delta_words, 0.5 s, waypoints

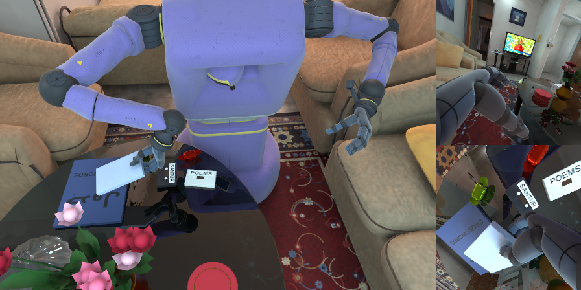R -258 701 593, -89 37 -25, 36 93 11, 9, tips 17 29 104, 26 54 105, 7 54 105. L 337 613 606, -78 52 -34, -26 23 94, 83, tips 17 11 104, 26 -92 107, 7 -92 107. Camera 814, -1 72 69, 100 2 0

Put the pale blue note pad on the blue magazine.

R left 101 down 11 near 6 tipaway 1 cw 11 tipright 2 close 9t504529485i500480489m500490496 L right 0
